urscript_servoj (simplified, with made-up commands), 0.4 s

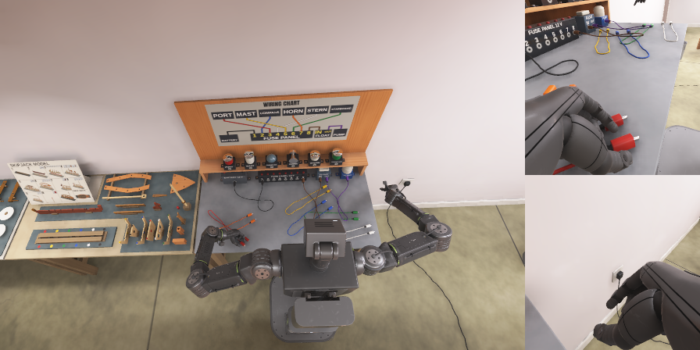R joints 86 78 -117 97 34 -39 137, 539 -473 97, 49 32 -81, 37 -92 -14, 12, tips 13 22 105, 13 57 106, 5 36 62, -9 33 56, -18 33 50. L joints -33 65 7 97 118 -66 -52, 278 351 22, -40 -42 -81, -72 70 0, 15, tips 13 -20 105, 13 -58 105, 5 -36 63, -8 -34 55, -18 -33 50. Torso joints 754. Base. Camera -169 143 1538, 50 5 -87, -2 -100 -6
right: servoj([1.5090, 1.3533, -2.0397, 1.6846, 0.5973, -0.6835, 2.3994])
right: rq_move(218)
right: set_thumb([0.013, 0.022, 0.105])
right: set_index([0.013, 0.057, 0.106])
right: set_middle([0.005, 0.036, 0.062])
right: set_ring([-0.009, 0.033, 0.056])
right: set_little([-0.018, 0.033, 0.050])
left: servoj([-0.5767, 1.1276, 0.1148, 1.6847, 2.0584, -1.1511, -0.9147])
left: rq_move(209)
left: set_thumb([0.013, -0.020, 0.105])
left: set_index([0.013, -0.058, 0.105])
left: set_middle([0.005, -0.036, 0.063])
left: set_ring([-0.008, -0.034, 0.055])
left: set_little([-0.018, -0.033, 0.050])
set_torso([0.754])
set_base([0.000, 0.000, 0.0000])

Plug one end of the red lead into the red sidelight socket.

right: servoj([1.5088, 1.3532, -2.0397, 1.6840, 0.5973, -0.6827, 2.3995])
right: set_index([0.013, 0.056, 0.106])
right: set_little([-0.018, 0.032, 0.050])
left: servoj([-0.5444, 1.1128, 0.0777, 1.6651, 2.0407, -1.1452, -0.9268])
left: set_index([0.013, -0.059, 0.106])
left: set_ring([-0.009, -0.034, 0.055])
left: set_little([-0.018, -0.033, 0.051])
set_base([0.000, 0.000, -0.0001])
